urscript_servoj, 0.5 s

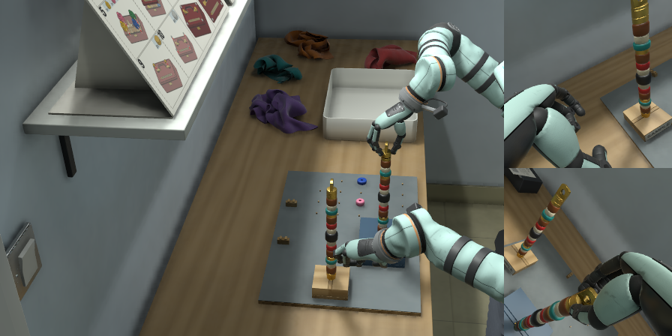R joints 138 51 -74 106 123 -106 111, 500 4 289, 0 0 -100, 98 18 0, 15, tips 13 26 104, 18 53 104, 3 54 104. L joints 77 106 -44 115 121 -59 59, 543 294 196, -1 -42 -91, -100 2 0, 29, tips 13 -11 91, 13 -68 91, 5 -37 62. Torso joints 98. Base. Camera 516 1463 1176, 17 -83 -54, -98 -16 -5
servoj([2.4158, 0.8960, -1.2872, 1.8522, 2.1472, -1.8503, 1.9371]) # right
rq_move(206) # right
set_thumb([0.013, 0.026, 0.104]) # right
set_index([0.018, 0.053, 0.104]) # right
set_middle([0.003, 0.054, 0.104]) # right
servoj([1.3386, 1.8560, -0.7602, 2.0141, 2.1188, -1.0258, 1.0229]) # left
rq_move(164) # left
set_thumb([0.013, -0.011, 0.091]) # left
set_index([0.013, -0.068, 0.091]) # left
set_middle([0.005, -0.037, 0.062]) # left
set_torso([0.098])
set_base([0.000, 0.000, 0.0000])

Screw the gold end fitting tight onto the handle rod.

servoj([2.7488, 0.6919, -1.7058, 1.6484, 2.5010, -2.0415, 2.6216]) # right
rq_move(253) # right
set_thumb([0.014, 0.037, 0.100]) # right
set_index([0.017, 0.049, 0.103]) # right
set_middle([0.004, 0.052, 0.103]) # right
servoj([1.3414, 1.8523, -0.7592, 2.0146, 2.1150, -1.0307, 1.0300]) # left
set_index([0.013, -0.067, 0.091]) # left
set_base([0.000, 0.000, -0.0003])
